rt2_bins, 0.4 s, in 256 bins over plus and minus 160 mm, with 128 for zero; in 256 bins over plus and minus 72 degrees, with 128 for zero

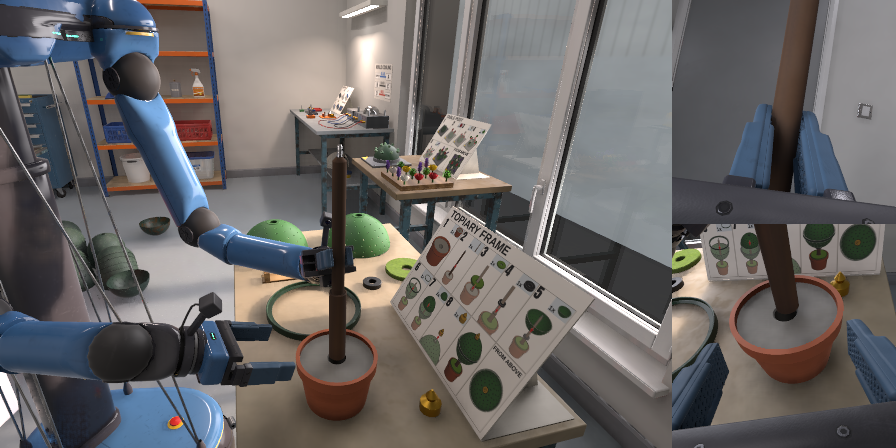R 584 -2 157, 54 76 -37, 82 -58 0, 94. L 655 92 302, 55 -65 53, -77 -64 0, 21. Base. Camera 896 -411 595, -41 83 -39, 90 44 1

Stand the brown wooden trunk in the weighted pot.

0 128 128 128 128 128 128 0 126 130 125 128 128 128 254 128 128 128
